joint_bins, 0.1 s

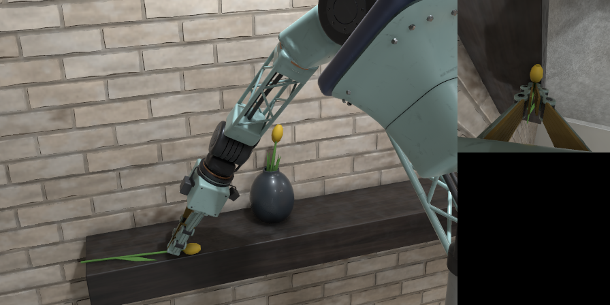R joints -27 28 110 44 23 -94, 731 464 1154, 25 43 -87, -97 17 -19, 4. Torso joints 184. Camera -420 585 1839, 91 -22 -35, -26 -97 -5

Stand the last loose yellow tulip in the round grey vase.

127 126 127 119 130 136 0 128
